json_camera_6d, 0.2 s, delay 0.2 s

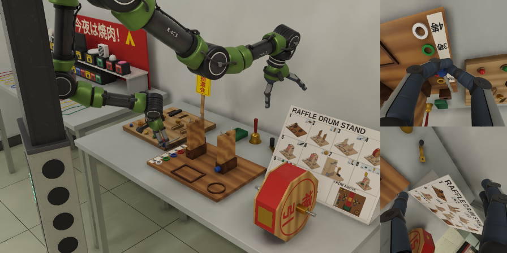R 353 -117 1594, 41 67 62, 88 -48 -6, 126, tips 0 -75 146, 12 74 147, -12 74 147. L -117 74 1799, 24 82 52, -45 -38 81, 0, tips 0 11 143, 12 6 140, -12 -17 146. Base. Camera 905, -3 -90 -43
{"right": {"position": [0.353, -0.117, 1.594], "rotation": [-0.255, -0.567, 0.783, 0.877, -0.477, -0.059], "gripper": 0.126, "thumb": [0.000, -0.075, 0.146], "index": [0.012, 0.074, 0.147], "middle": [-0.012, 0.074, 0.147]}, "left": {"position": [-0.117, 0.074, 1.799], "rotation": [-0.858, 0.431, -0.278, -0.453, -0.381, 0.806], "gripper": 0.000, "thumb": [0.000, 0.011, 0.143], "index": [0.012, 0.006, 0.140], "middle": [-0.012, -0.017, 0.146]}, "base": [0.000, 0.000, 0.000]}

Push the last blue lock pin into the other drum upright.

{"right": {"position": [0.353, -0.117, 1.594], "rotation": [-0.255, -0.566, 0.784, 0.877, -0.477, -0.059], "gripper": 0.126, "thumb": [0.000, -0.075, 0.146], "index": [0.012, 0.074, 0.147], "middle": [-0.012, 0.074, 0.147]}, "left": {"position": [-0.117, 0.137, 1.719], "rotation": [-0.865, 0.438, -0.244, -0.417, -0.357, 0.836], "gripper": 0.000, "thumb": [0.000, -0.011, 0.131], "index": [0.012, 0.014, 0.135], "middle": [-0.012, 0.012, 0.132]}, "base": [0.000, 0.000, 0.000]}
